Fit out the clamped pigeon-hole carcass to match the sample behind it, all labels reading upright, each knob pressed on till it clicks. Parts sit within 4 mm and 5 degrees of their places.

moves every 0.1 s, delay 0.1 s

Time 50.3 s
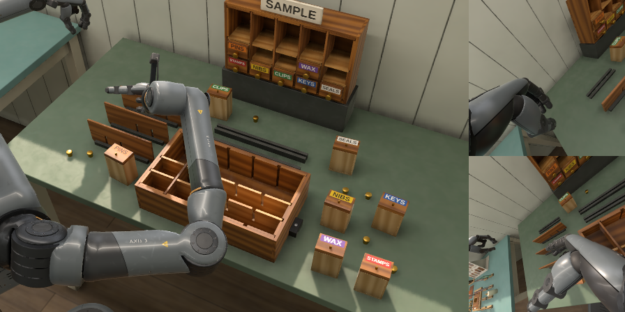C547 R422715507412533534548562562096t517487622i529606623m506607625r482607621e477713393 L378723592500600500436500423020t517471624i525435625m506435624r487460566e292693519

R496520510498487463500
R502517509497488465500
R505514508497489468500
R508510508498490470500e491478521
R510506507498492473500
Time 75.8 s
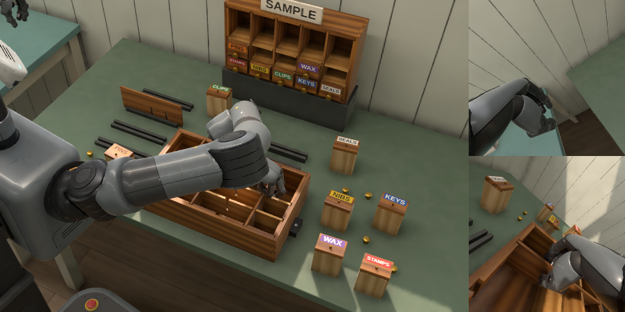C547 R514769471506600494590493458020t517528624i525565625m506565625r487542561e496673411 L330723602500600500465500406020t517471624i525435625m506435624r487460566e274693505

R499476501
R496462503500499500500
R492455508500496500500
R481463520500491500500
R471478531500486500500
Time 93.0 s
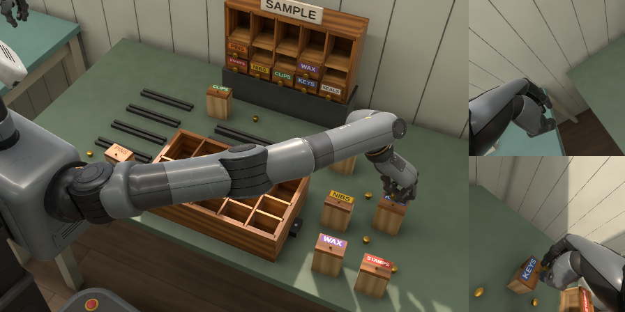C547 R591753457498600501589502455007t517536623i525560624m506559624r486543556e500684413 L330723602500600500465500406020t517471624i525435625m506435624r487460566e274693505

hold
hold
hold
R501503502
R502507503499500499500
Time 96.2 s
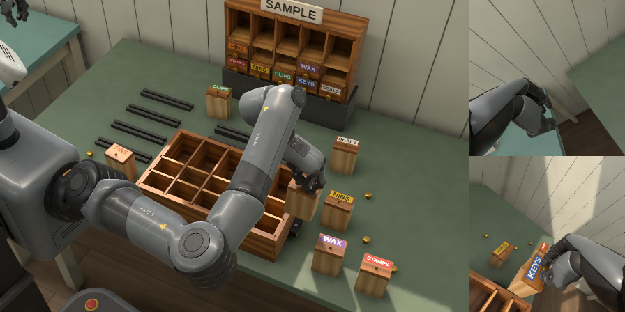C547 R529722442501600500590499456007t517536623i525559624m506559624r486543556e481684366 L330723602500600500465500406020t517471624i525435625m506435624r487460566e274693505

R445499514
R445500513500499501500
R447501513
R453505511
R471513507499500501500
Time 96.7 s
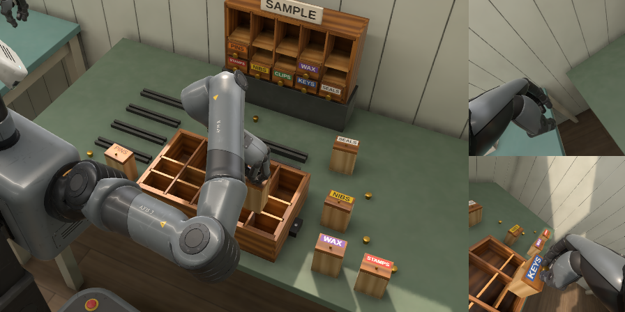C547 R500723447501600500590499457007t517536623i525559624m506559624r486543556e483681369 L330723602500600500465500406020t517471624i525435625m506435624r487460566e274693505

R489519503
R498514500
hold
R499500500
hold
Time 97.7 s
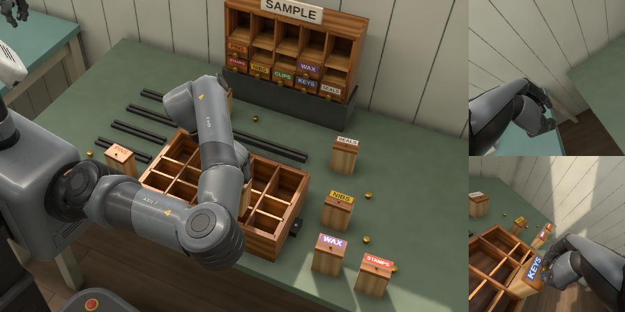C547 R492729449500600499590499457007t517536623i525559624m506559624r486543556e485678373 L330723602500600500465500406020t517471624i525435625m506435624r487460566e274693505

R501506499
R501511500500500499500t504529487m500485493
R500511500500500499500
R500509499
R500508500
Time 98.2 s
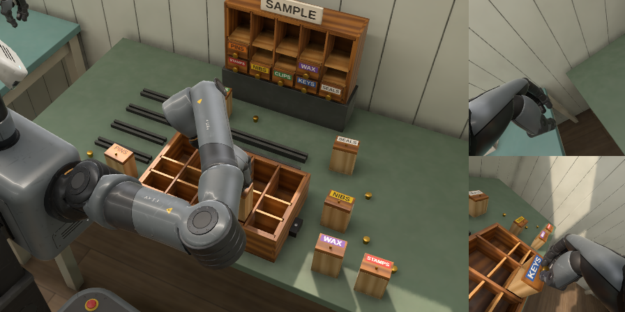C547 R493733449503600497591496458007t517536623i525559624m506559624r486543556e485678374 L330723602500600500465500406020t517471624i525435625m506435624r487460566e274693505

R500508500
hold
R500501500
hold
hold
R500507500
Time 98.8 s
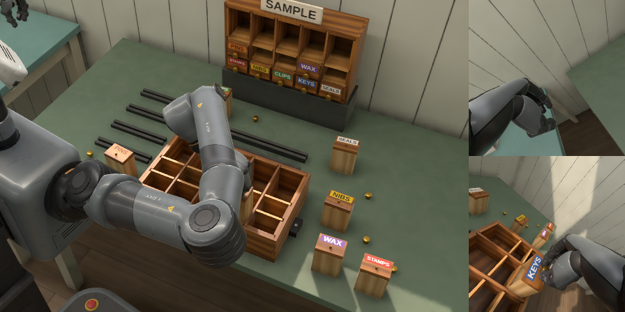C547 R493736449504600497591496458007t517536623i525559624m506559624r486543556e485678374 L330723602500600500465500406020t517471624i525435625m506435624r487460566e274693505

R500515499501500500500
R500521499
R500524499
R500526500
R500526500
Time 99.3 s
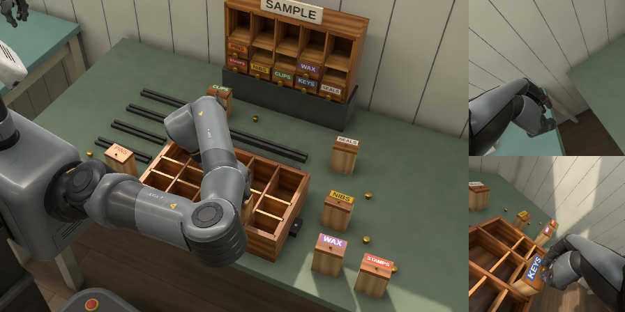C547 R493745449503600498591496458007t517536623i525559624m506559624r486543556e486678375 L330723602500600500465500406020t517471624i525435625m506435624r487460566e274693505

R500522500
R500517500t503522491i499487495m500488495
R500512499t501508498i500496499m500496499
R500507499500500499500t500499500i500501500m500501500
R500503500t500499500i500501500
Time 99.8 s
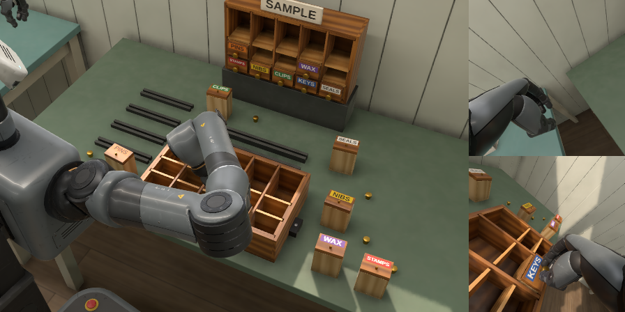C547 R492756449503600499591497458008t517535623i525560624m506559625r486543556e489678379 L330723602500600500465500406020t517471624i525435625m506435624r487460566e274693505

Rt500499500i500502500m500502500
Rt500499500i500502500m500503500
Rt500494500i501506500m500506500r500499502
Rt500493500i501507500m500508500r500499505
Rt500493500i500504500m500505500r500499505
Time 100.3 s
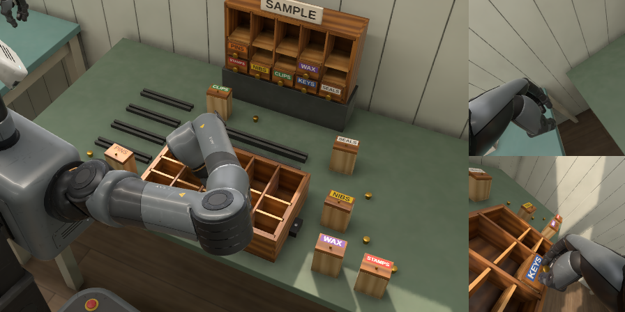C547 R493756449504600499591496458015t517531624i525563625m506563624r486543556e489678380 L330723602500600500465500406020t517471624i525435625m506435624r487460566e274693505

R500498500m500502500r500499505
R500489500t500496500i500502500m500502500r500499505
R503479501t500498500i500502500r500499504
R519480506500498501500t500499500r500499504
R537487512500497501500
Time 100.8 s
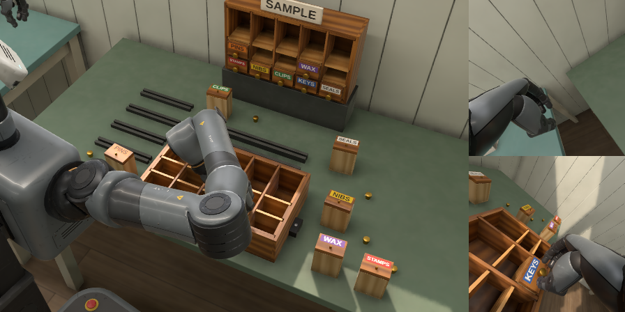C547 R493752449504600499591496458029t517524624i526569625m506569624r487541564e488678378 L330723602500600500465500406020t517471624i525435625m506435624r487460566e274693505

R547492516500497501500
R550495517500496501500
R550496517501496500500
R550496516501496500500
R550498516501496500500
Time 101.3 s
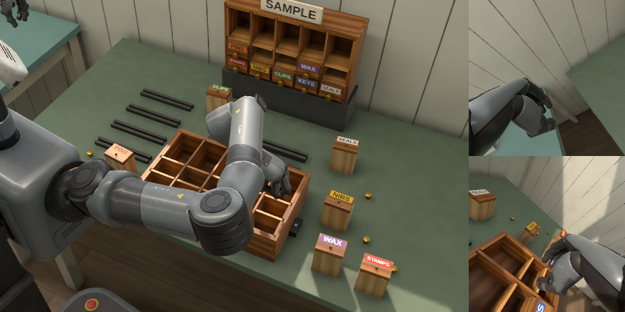C547 R516747458502600499593498464030t517523624i526570625m506570624r487540567e489677380 L330723602500600500465500406020t517471624i525435625m506435624r487460566e274693505

R550502517501496500500
R549507517501496499500e508495523
R548513516500496499500e509497526
R546518516501496499500e510502528
R544524515501496500500
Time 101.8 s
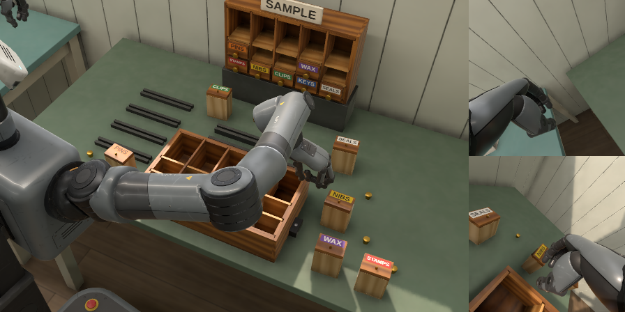C547 R543749467501600499596499470030t517523624i526570625m506570624r487540567e494676392 L330723602500600500465500406020t517471624i525435625m506435624r487460566e274693505

R543526514501496500500
R543527514501496499500
R543527514501496499500
R542527515500496499500
R541527514500497499500
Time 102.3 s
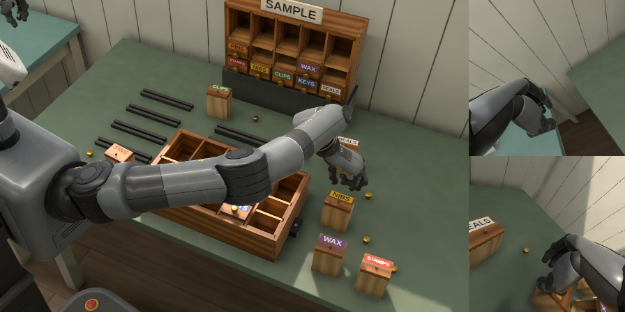C547 R566763475499600500597501477030t517523624i526570625m506570624r487540567e499682409 L330723602500600500465500406020t517471624i525435625m506435624r487460566e274693505

R539526514501497499500
R532521511501497499500
R522515507
R511508504501499499500
hold
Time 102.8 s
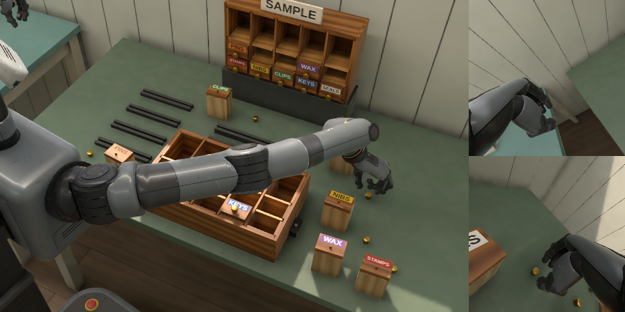C547 R584775482498600500598502482030t517523624i526570625m506570624r487540567e500697426 L330723602500600500465500406020t517471624i525435625m506435624r487460566e274693505

hold
hold
R500507501t500503500i500498500m500497500
R500513502t500507499m500497499r500500499
R500517502t500502500m500498500r500499500
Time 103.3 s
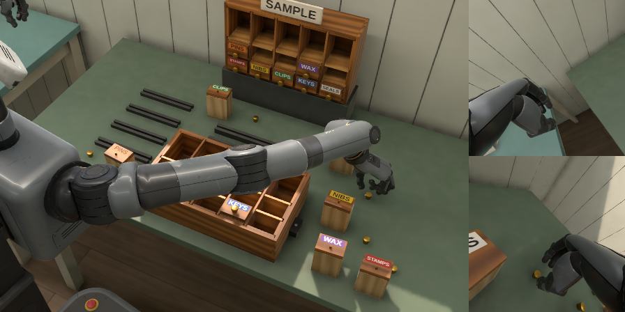C547 R585777483499600501598501482029t517524624i526569625m506569624r487540567e500699427 L330723602500600500465500406020t517471624i525435625m506435624r487460566e274693505

R500516501t500504500i500495500m500496500r500499500
R500511500r500500501
R500507500t500503500i500495500m500496500
Rt500504500i500495500m500495500r500501500
Rt500504500i500495500
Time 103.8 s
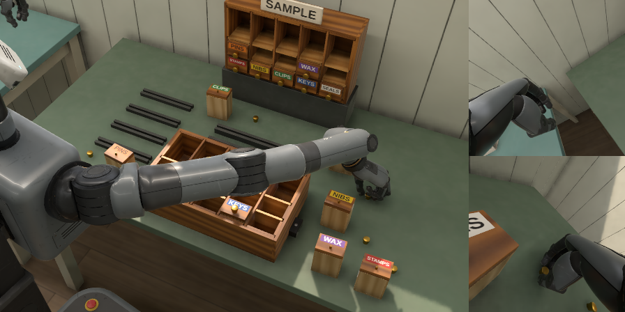C547 R585784483499600501598501482018t517530623i525564625m506564624r487540567e500704430 L330723602500600500465500406020t517471624i525435625m506435624r487460566e274693505

Rt500504500i500495500m500495500
Rt500499500i499495500m500495500
Rt500501500i500498500m500499500
Rt501514495i499493497m500495497r500500498
Rt503528490i499489495m500491495r500500497
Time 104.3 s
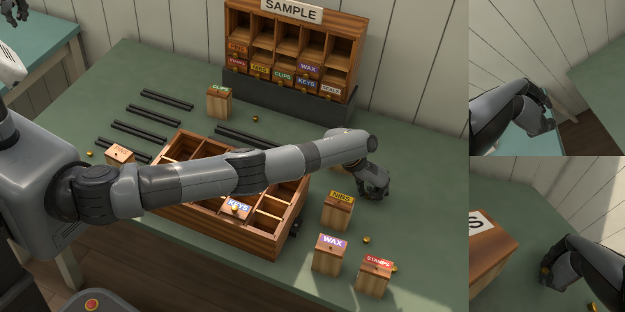C547 R585784483499600501598501482011t517530624i525558625m506558625r487541567e500704430 L330723602500600500465500406020t517471624i525435625m506435624r487460566e274693505

Rt504534485i499485493m500487493
R500498499t505531486i499484493m500486493r500500497
R498489498500501499500i499483493r500500497
R496477496t505530486
R489467488500503500500m500485492r500500497
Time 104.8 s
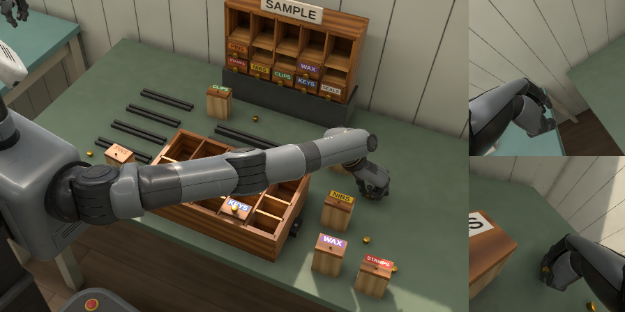C547 R585782483500600501598501482007t517535623i525558624m506558624r487541563e500702429 L330723602500600500465500406020t517471624i525435625m506435624r487460566e274693505

R481461480500505501500
R477458476500505501500
R475458475500505501500r500501497
R474460474500506501500e492471463
R473464474500508501500
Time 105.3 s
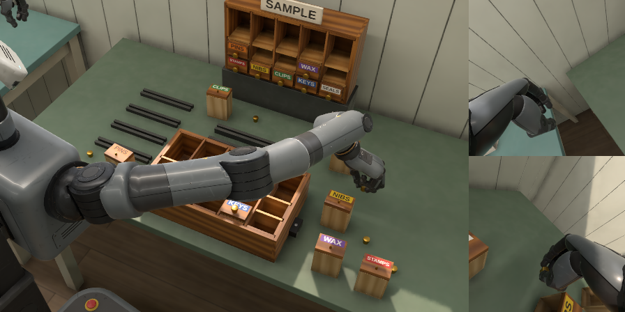C547 R575762473500600501597500475006t517535623i525558625m506558624r487541559e499684411 L330723602500600500465500406020t517471624i525435625m506435624r487460566e274693505

R467475474499511502500
R463489475499513502500r500501499
R472505483499509501500
R487515492499505501500
R496514497
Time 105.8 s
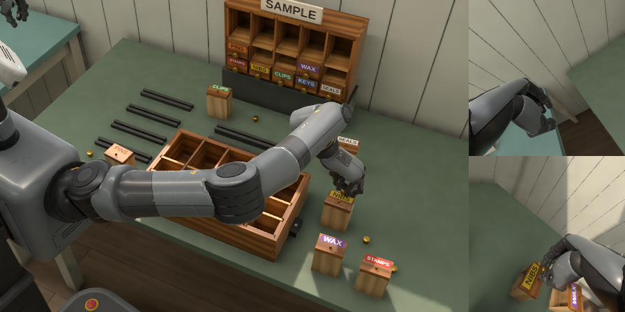C547 R559751460501600501591500458006t517535623i525558625m506558624r486542557e495677394 L330723602500600500465500406020t517471624i525435625m506435624r487460566e274693505

hold
hold
hold
hold
hold
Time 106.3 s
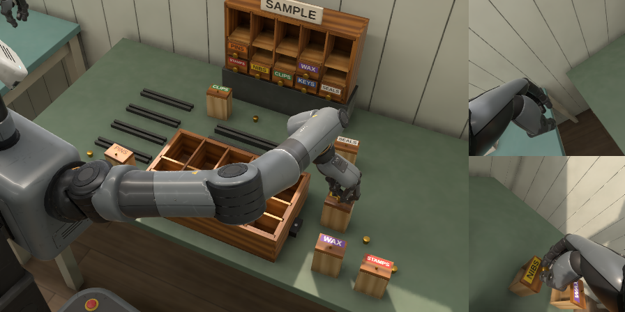C547 R558755459499600500590501457006t517535623i525558625m506558624r486543556e495678395 L330723602500600500465500406020t517471624i525435625m506435624r487460566e274693505

R501503499
R500506498500499500500
R500508498
R500509499
R500509500
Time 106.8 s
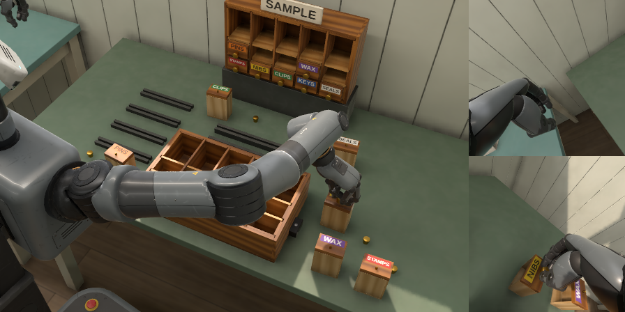C547 R558757459499600500590501457006t517535623i525558625m506558624r486543556e495678394 L330723602500600500465500406020t517471624i525435625m506435624r487460566e274693505

R500509500
R500509500500500500500
R501509499
hold
hold
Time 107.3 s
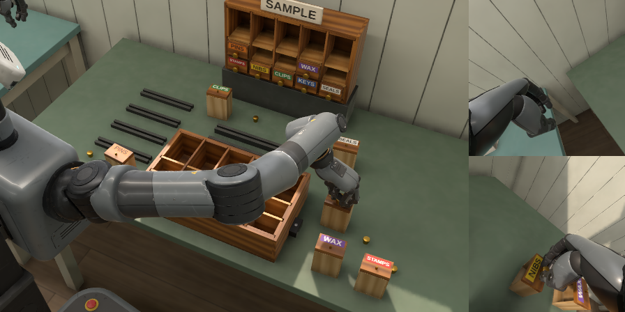C547 R558758459500600501590500457006t517535623i525558624m506558624r486543556e495679395 L330723602500600500465500406020t517471624i525435625m506435624r487460566e274693505

R500497499
R499484500
R493466502
R483453502
R476448502
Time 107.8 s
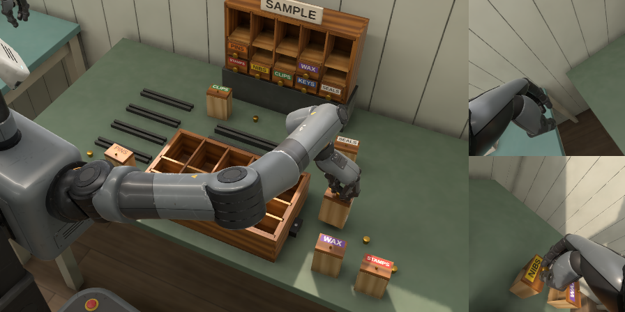C547 R556749459500600500591500457006t517535623i525558624m506558624r486543556e494677392 L331723602500600500465500406020t517471624i525435625m506435624r487460566e274693505

R473451502
R469457503500500501500
R463463504
R455473505
R449483505
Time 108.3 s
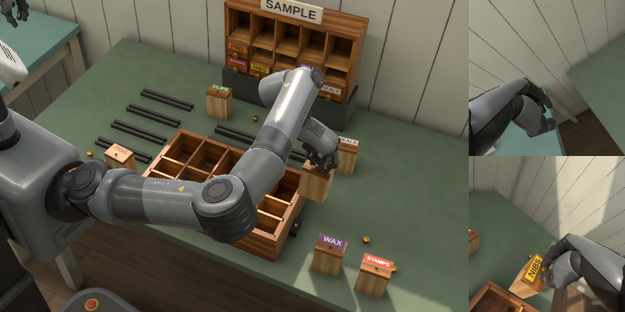C547 R542727460501600501591500458006t517535623i525558624m506558624r486543556e490675384 L331723602500600500465500406020t517471624i525435625m506435624r487460566e274693505

R446491506
R445497506
R445500506
R445500505e500492507
R444499505
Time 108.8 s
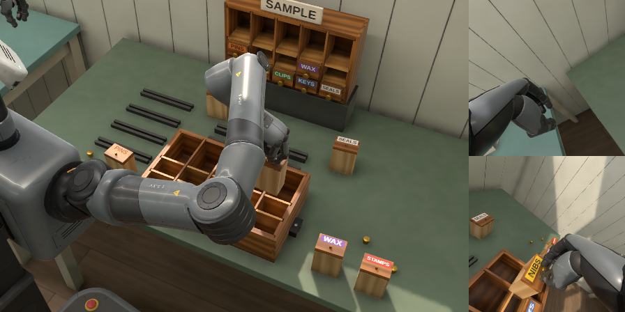C547 R511723462501600500590499457006t517535623i525558624m506558624r486543556e489674383 L330723602500600500465500406020t517471624i525435625m506435624r487460566e274693505

R443498506
R444499506
R444500506
R444500506
R444500506e500480535
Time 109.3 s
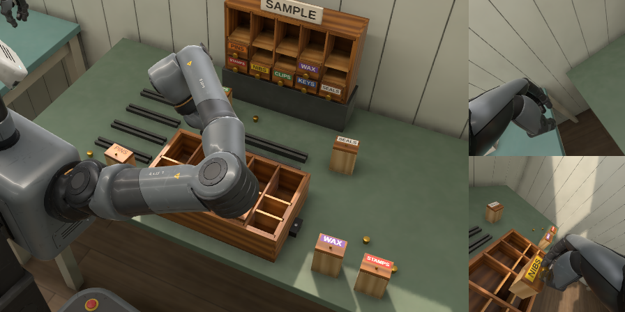C547 R481722464501600500590499457006t517535623i525558624m506558624r486543556e490668391 L330723602500600500465500406020t517471624i525435625m506435624r487460566e274693505

R446502505e496478538
R452505504e492476536
R470513503e493484527
R488519501t503529486i499482492m500486493
R498514500
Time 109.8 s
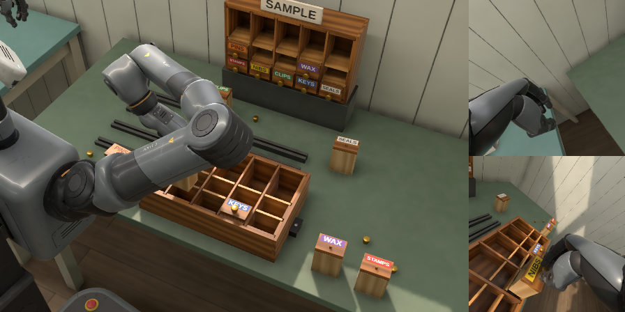C547 R459725466502600500590498457006t517535623i525558624m506558624r486543556e488658409 L330723602500600500465500406020t517471624i525435625m506435624r487460566e274693505

hold
hold
hold
hold
hold
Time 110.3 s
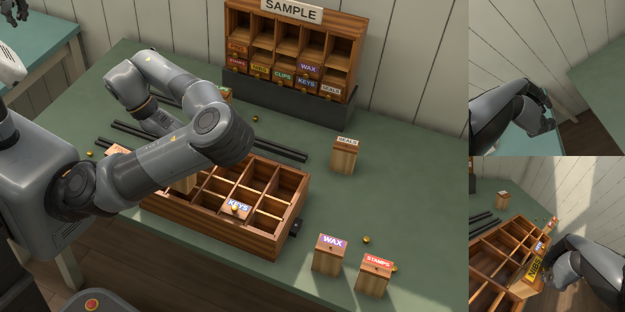C547 R459729466500600500590499457006t517535623i525558624m506558624r486543556e489658411 L330723602500600500465500406020t517471624i525435625m506435624r487460566e274693505

hold
R500500497500499497500
R499501496500498495500e495493503
R498507497500498496500e494491505
R499512498e497496506
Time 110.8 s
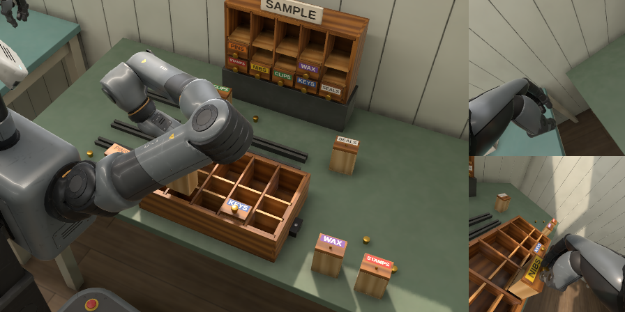C547 R459729465505600500591496459006t517535623i525558624m506558624r486543556e488657412 L330723602500600500465500406020t517471624i525435625m506435624r487460566e274693505

R501512499e499500506
R501510500
R500509500
R500508499
R500505499
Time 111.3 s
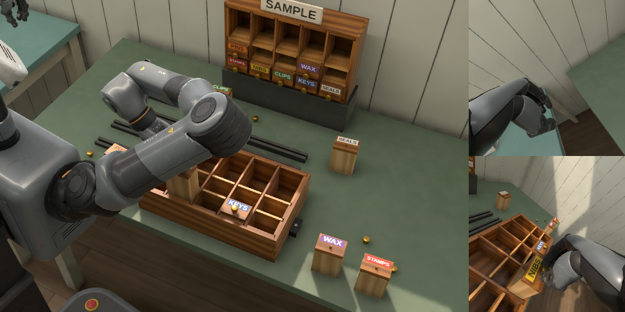C547 R459735464505600500591495459006t517535623i525558624m506558624r486543556e487656415 L330723602500600500465500406020t517471624i525435625m506435624r487460566e274693505

hold
hold
hold
R500507500500500499500
R500514500
R500521500
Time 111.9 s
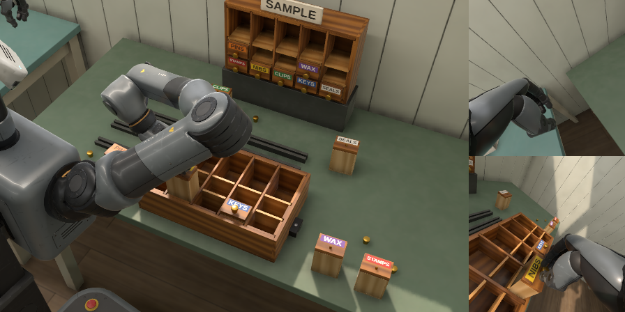C547 R459737464506600500591495459006t517535623i525558624m506558624r486543556e488657416 L330723602500600500465500406020t517471624i525435625m506435624r487460566e274693505

R500525499
R500527499
R500526499
R501523500
R501518500t502522492i499486495m500489495e499504513
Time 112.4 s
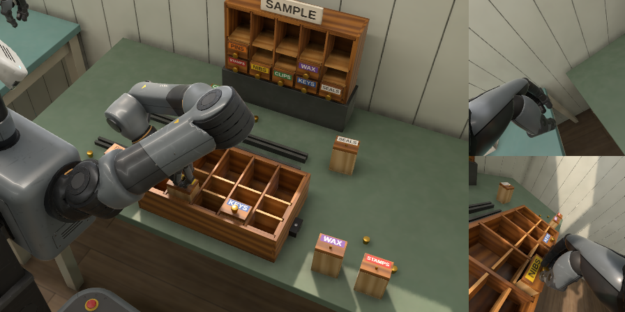C547 R459751464506600499591495459006t517535623i525558624m506558624r486543556e489661425 L330723602500600500465500406020t517471624i525435625m506435624r487460566e274693505

R500512500t501508498i500495499m500496499
R500507500t500499500i500501500m500501500
Ri500501500m500501500
R500503499500500500500t500499500i500502500m500502500
Rt500498500i500502500m500502500
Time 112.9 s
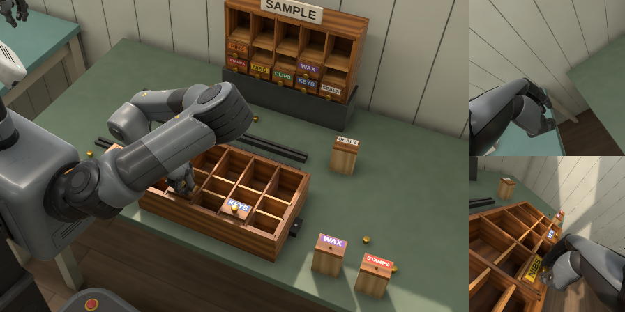C547 R459756464506600500591495459010t517533623i525560625m506560624r486543556e489662429 L330723602500600500465500406020t517471624i525435625m506435624r487460566e274693505

Rt500495500i501506500m500506500r500499502
Rt500493500i501507499m500508500r500499505
Ri500505499m500506500r500499505
R500498500t500495500i500502500m500502500r500499505
R501488501t500494500i500502500m500502500r500499505
